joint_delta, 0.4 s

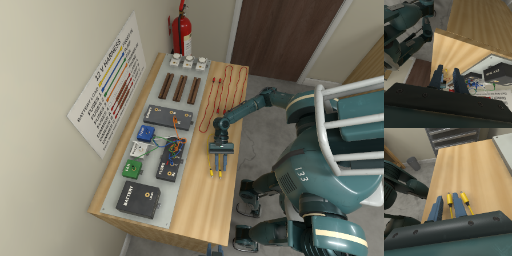R joints 23 45 -47 112 95 -64 117, 329 -62 41, -17 79 -59, 98 20 -2, 24. L joints 105 97 -115 126 117 -63 114, 314 280 148, 6 -62 -79, 100 8 1, 26. Torso joints 450. Base. Camera 388 347 1019, 10 -52 -85, -98 -21 1

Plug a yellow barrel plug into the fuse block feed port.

R487483493476500511470500 B500500500
